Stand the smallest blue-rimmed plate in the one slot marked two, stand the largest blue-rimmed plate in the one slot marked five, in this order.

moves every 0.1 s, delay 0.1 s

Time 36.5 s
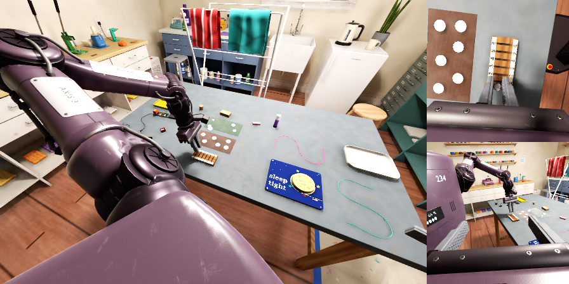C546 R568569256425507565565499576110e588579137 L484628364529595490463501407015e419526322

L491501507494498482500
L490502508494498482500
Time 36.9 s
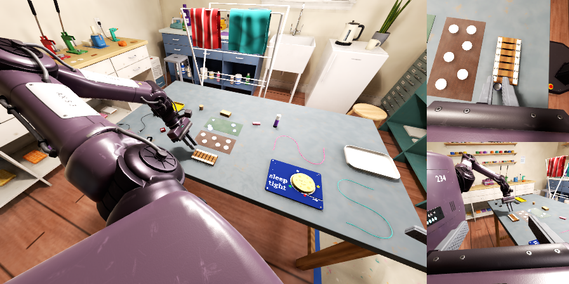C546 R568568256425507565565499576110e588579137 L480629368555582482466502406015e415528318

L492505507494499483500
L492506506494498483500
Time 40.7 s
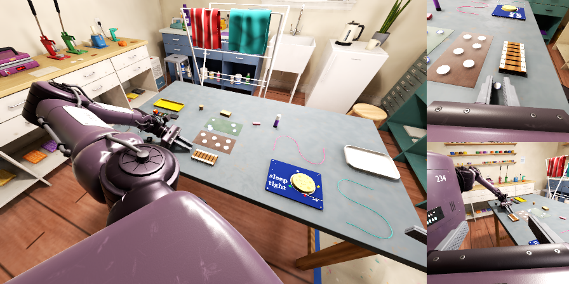C546 R569569256425507565565499576110e588579137 L475636373585545474471500404018e414549324

hold
L500500499500500500497
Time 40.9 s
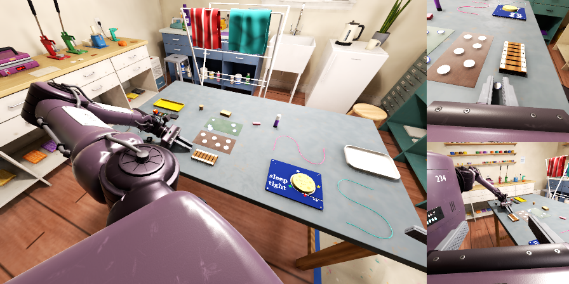C546 R569569256425507565565499576110e588579137 L475636373585545474471501404015e414549324

hold
hold
L500500499500500500496
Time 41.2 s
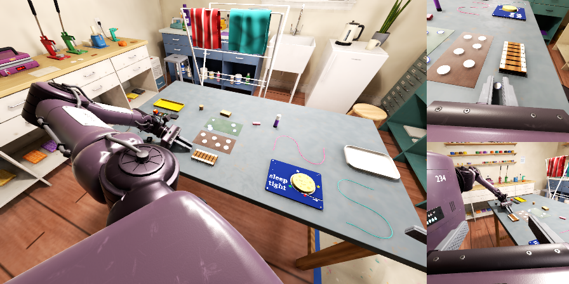C546 R569569256425507565565499576110e588579137 L475636373586545474471500404014e414549324

L500500499500500500508
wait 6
L501495498503500507500
L502491497505501513500
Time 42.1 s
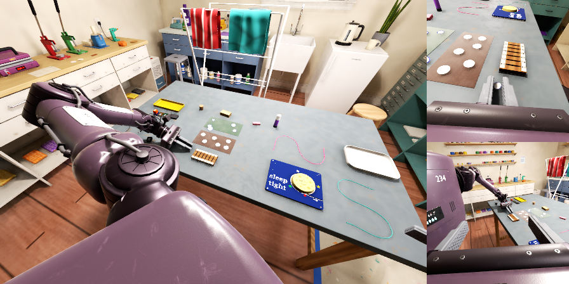C546 R569568256425507565565499576110e588579137 L475636373585546474471500404014e414546323

L504489494506502516500
L506490493506502517500
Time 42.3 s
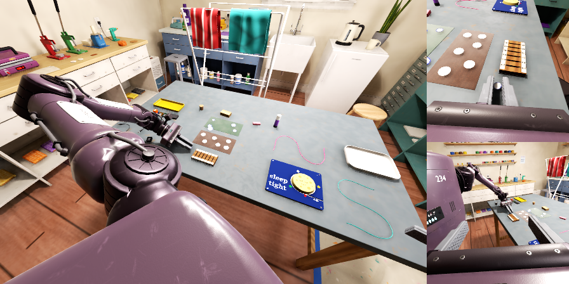C546 R569568256425507565565499576110e588579137 L476634372579557476470501405014e414539322

L506491492506502517500
L507492492507502517500
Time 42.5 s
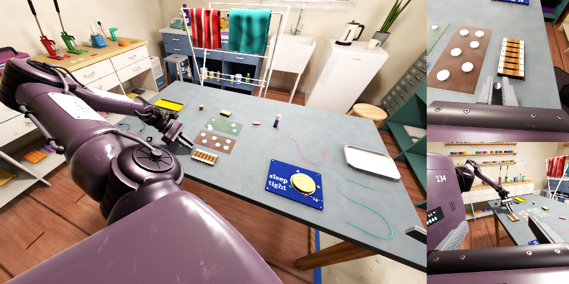C546 R569569256425507565565499576110e588579137 L477632371570568478468501405014e415533321

L508492491507502518500
L508493490506501518500e504485496
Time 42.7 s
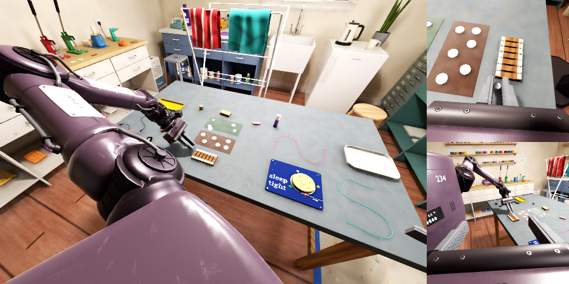C546 R569568256425507565565499576110e588579137 L478631369563575480467502406014e416530320

L508494490506501517500
L508495490506502517500
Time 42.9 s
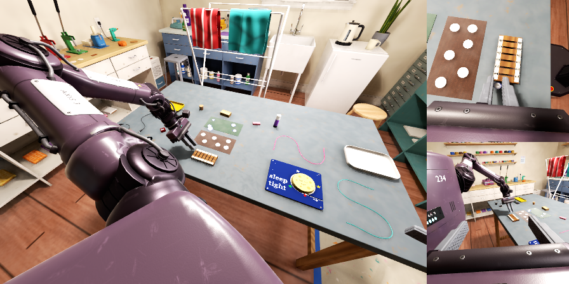C546 R568568256425507565565499576110e588579137 L480630367552584483466502406014e416527319

L509497490506502518500
L509498490507502518500
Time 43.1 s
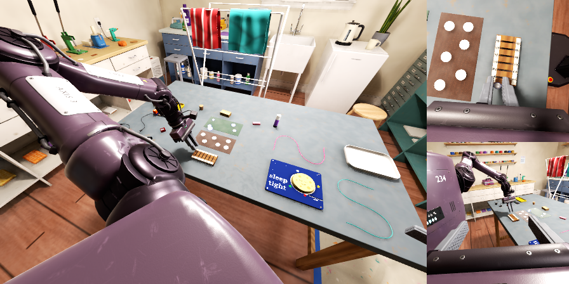C546 R568568256425507565565499576110e588579137 L482629365540591487464502407014e418524319

L508500491507502517500
L506501492506501517500
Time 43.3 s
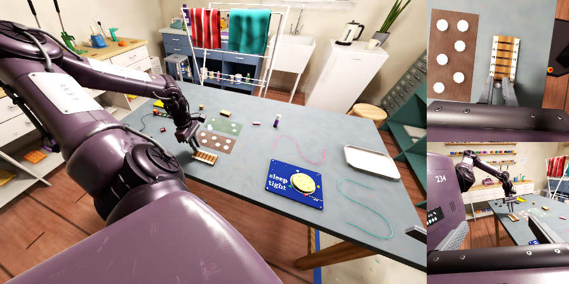C546 R568568256425507565565499576110e588579137 L484628363524597492462502407014e421523323

L505502493506501517500
L504504494506502517500
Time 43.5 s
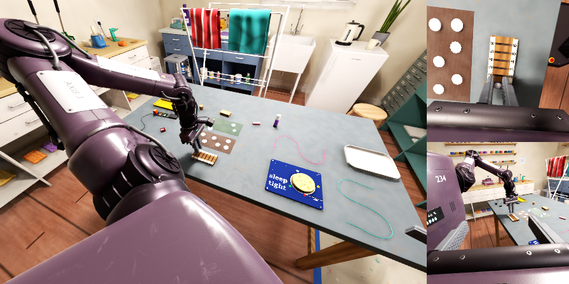C546 R568568256425507565565499576110e588579137 L485629362514599496462501408014e423524325

L503505495505501514500
L502506497503501509500
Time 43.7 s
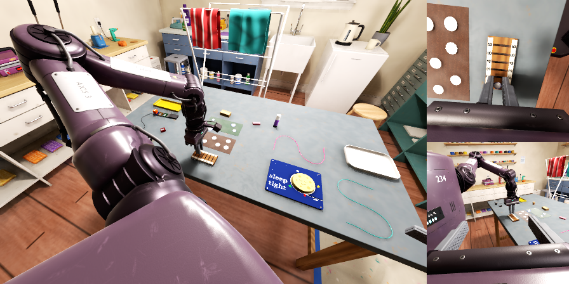C546 R568568256425507565565499576110e588579137 L487630361499600501460500408014e428529333

L500506498502500505500e509508511
L499505498e505500505
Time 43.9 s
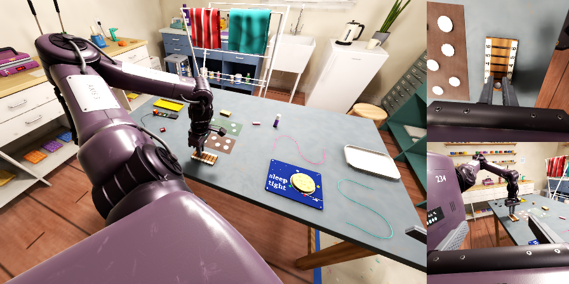C546 R568568256425507565565499576110e588579137 L487632360493600503460500409014e430531335

L499503498
L500502499
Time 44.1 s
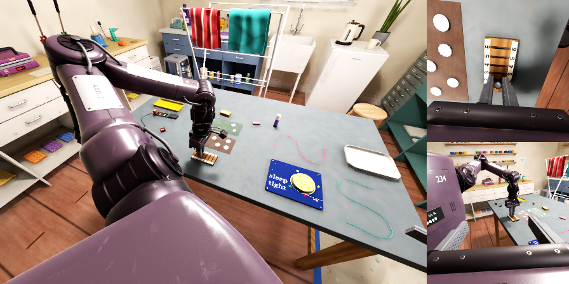C546 R568568256425507565565499576110e588579137 L487633360492600503460500408014e430530336

hold
hold
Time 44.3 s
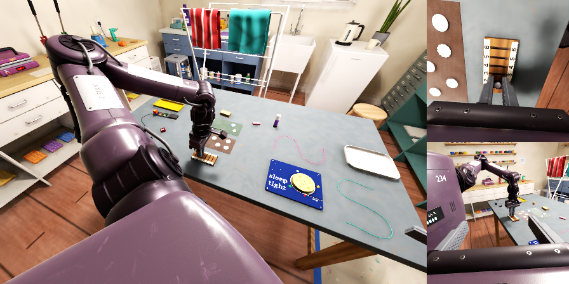C546 R568569256425507565565499576110e588579137 L487633360492600503460500408014e430531336

hold
hold
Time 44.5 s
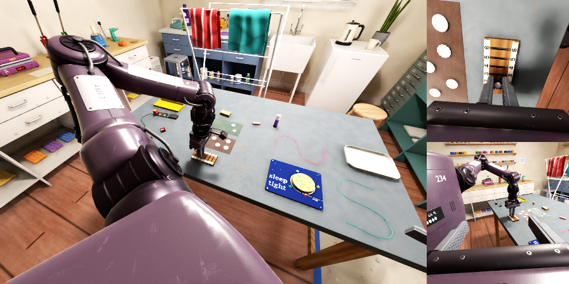C546 R568569256425507565565499576110e588579137 L487633360492600503460500408014e430531336

L499500500500501500509
L499501500
L499502499
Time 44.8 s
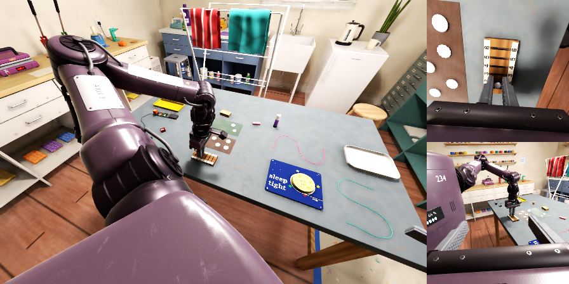C546 R568569256425507565565499576110e588579137 L487634360492600503459500409014e430531336

L499502499
L500501499
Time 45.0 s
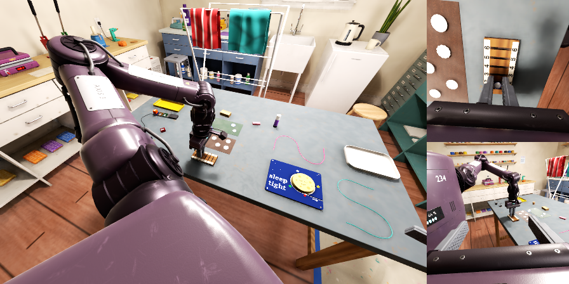C546 R568569256425507565565499576110e588579137 L487634360492600503459500409015e430531336

L500500498500500499500
L500500498
